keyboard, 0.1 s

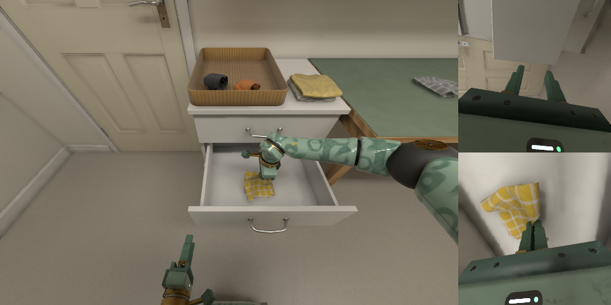R 139 556 342, -1 99 12, 1 -12 99, 3. L -126 567 92, 4 27 96, -2 96 -27, 40. Base. Head 0 50. Camera 1110, 0 77 64, 100 0 0

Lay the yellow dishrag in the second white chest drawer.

R> f1 w1 z2
